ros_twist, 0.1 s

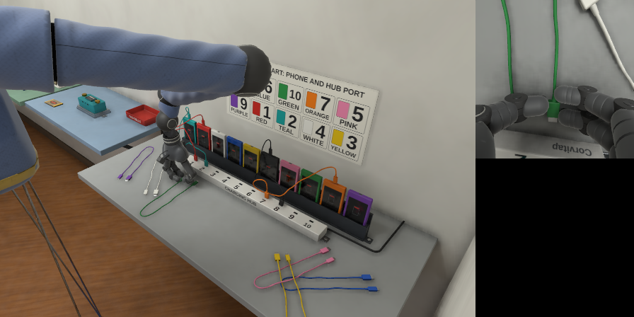R 637 -10 855, 11 -5 -99, -16 99 -6, 8, tips 0 -19 159, 15 8 160, -15 16 160. Base. Camera 39 -950 1661, 58 61 -54, 73 -69 1

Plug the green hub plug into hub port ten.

twist: {linear: {x: 0.000, y: 0.000, z: 0.000}, angular: {x: 0.00, y: 0.00, z: 0.00}}
gripper: {position: 0.006}
thumb: {thumb_x: 0.000, thumb_y: 0.000, thumb_z: 0.000}
index: {index_x: 0.000, index_y: -0.010, index_z: 0.001}
middle: {middle_x: 0.000, middle_y: 0.000, middle_z: 0.000}
cmd_vel: {linear: {x: 0.000, y: 0.000}, angular: {z: 0.00}}
